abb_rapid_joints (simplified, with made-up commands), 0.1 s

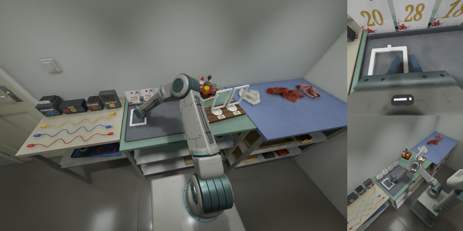R joints 1 59 42 99 -122 48 -62, 693 248 45, 74 0 -67, 0 -100 0, 30. Torso joints 554. Base. Camera 2 137 714, 66 -12 -74, -17 -98 0
MoveAbsJ [1.5,58.8,41.9,98.9,-122.2,47.8,-62.1], v10, fine, tool0;
g_MoveTo 30.2;
Set_torso [554.2];
Set_base [0.0,0.0,0.0];

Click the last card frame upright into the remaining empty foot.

MoveAbsJ [1.4,59.0,41.8,98.8,-122.3,47.8,-62.0], v20, fine, tool0;
